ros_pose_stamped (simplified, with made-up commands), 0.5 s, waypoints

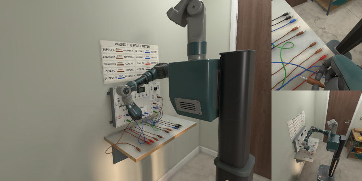R 469 28 146, 50 -11 -86, -80 -43 -41, 1, tips 19 35 106, 20 56 108, 6 45 63, -10 43 56, -22 42 51. Base. Camera -235 580 474, 76 -63 -15, -64 -76 -6
pose: {position: {x: 0.4686, y: 0.0277, z: 0.1460}, orientation: {x: -0.810, y: 0.524, z: -0.247, w: 0.093}}
gripper: {position: 0.0010}
thumb: {thumb_x: 0.0188, thumb_y: 0.0347, thumb_z: 0.1063}
index: {index_x: 0.0197, index_y: 0.0561, index_z: 0.1085}
middle: {middle_x: 0.0065, middle_y: 0.0454, middle_z: 0.0626}
ring: {ring_x: -0.0102, ring_y: 0.0433, ring_z: 0.0559}
little: {little_x: -0.0224, little_y: 0.0424, little_z: 0.0508}
base: {forward: 0.0000, left: 0.0000, turn_left: 0.000}

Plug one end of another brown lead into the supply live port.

pose: {position: {x: 0.5177, y: -0.0013, z: 0.1558}, orientation: {x: -0.914, y: 0.283, z: -0.259, w: 0.133}}
gripper: {position: 0.0003}
thumb: {thumb_x: 0.0205, thumb_y: 0.0479, thumb_z: 0.0995}
index: {index_x: 0.0206, index_y: 0.0443, index_z: 0.1011}
middle: {middle_x: 0.0065, middle_y: 0.0453, middle_z: 0.0627}
ring: {ring_x: -0.0102, ring_y: 0.0430, ring_z: 0.0555}
little: {little_x: -0.0215, little_y: 0.0417, little_z: 0.0504}
base: {forward: 0.0001, left: 0.0000, turn_left: 0.001}
